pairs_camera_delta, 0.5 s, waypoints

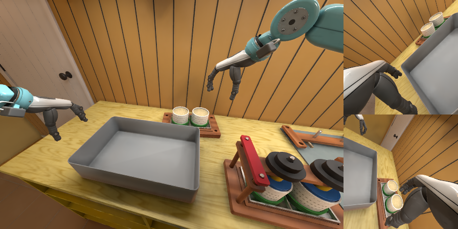R 176 -82 410, 0 81 58, -60 -47 65, 75, tips 15 2 125, 21 92 126, 4 92 125. L -355 43 407, 0 81 59, -23 57 -79, 86, tips 15 4 124, 21 -96 127, 5 -98 125. Base. Head -8 36. Camera 477, 0 -81 -59

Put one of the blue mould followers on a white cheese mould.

R: position x=+0 y=+1 z=-1 grip=+1 thumb thumb_x=+0 thumb_y=+1 thumb_z=+0 index index_x=+0 index_y=+0 index_z=+0 middle middle_x=+0 middle_y=+0 middle_z=+0 | L: position x=+0 y=+0 z=+0 rotation rx=+0.0 ry=+0.2 rz=+0.2 grip=-1 thumb thumb_x=+0 thumb_y=+0 thumb_z=+0 index index_x=+0 index_y=-3 index_z=-1 middle middle_x=+0 middle_y=+0 middle_z=+0 | base forward=-12 left=-47 turn_left=-7.9
